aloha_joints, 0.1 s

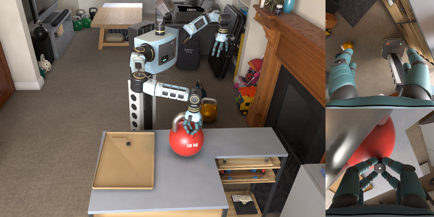R joints 81 55 -87 80 -95 85 -160, 537 -341 204, 0 0 -100, 99 10 0, 8, tips 19 -12 131, 19 13 131, -19 12 131, -19 -13 131. L joints 149 67 -123 120 119 -99 139, 366 272 426, 0 0 -100, 0 -100 0, 112, tips 19 66 131, 19 -66 131, -19 -66 131, -19 66 131. Torso joints 693. Base. Camera 1112 -1416 1158, -49 67 -56, 80 60 2
[2.605, 1.174, -2.152, 2.095, 2.078, -1.735, 2.421, 1.00, 0.019, 0.066, 0.131, 0.019, -0.066, 0.131, -0.019, -0.066, 0.131, -0.019, 0.066, 0.131, 1.412, 0.960, -1.515, 1.402, -1.654, 1.479, -2.799, 0.07, 0.019, -0.012, 0.131, 0.019, 0.013, 0.131, -0.019, 0.012, 0.131, -0.019, -0.013, 0.131, 0.693, 0.000, 0.000, 0.000]

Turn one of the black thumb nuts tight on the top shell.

[2.606, 1.174, -2.152, 2.095, 2.078, -1.735, 2.421, 1.00, 0.019, 0.066, 0.131, 0.019, -0.066, 0.131, -0.019, -0.066, 0.131, -0.019, 0.066, 0.131, 1.406, 0.958, -1.511, 1.397, -1.657, 1.479, -2.644, 0.00, 0.019, -0.007, 0.131, 0.019, 0.008, 0.131, -0.019, 0.006, 0.131, -0.019, -0.008, 0.131, 0.693, 0.000, 0.000, -0.001]
